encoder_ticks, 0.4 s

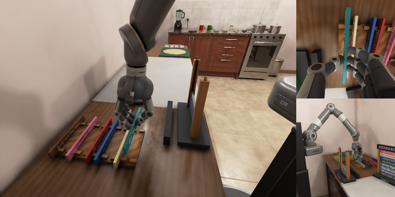R joints -9 42 -41 115 37 43 -57, 522 -211 122, 7 -2 -100, 95 -31 7, 5, tips 0 -15 176, 30 13 178, 0 13 178, -30 13 178. Torso joints 848. Base. Camera 538 224 463, -13 -85 -51, -99 15 0
1951,2522,1584,3354,2470,2534,1403,5,0,-15,176,30,13,178,0,13,178,-30,13,178,848,0,0,2048

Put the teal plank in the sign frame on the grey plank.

1900,2388,1474,3429,2329,2583,1416,0,0,-2,169,30,5,175,0,5,176,-30,5,175,847,0,0,2048
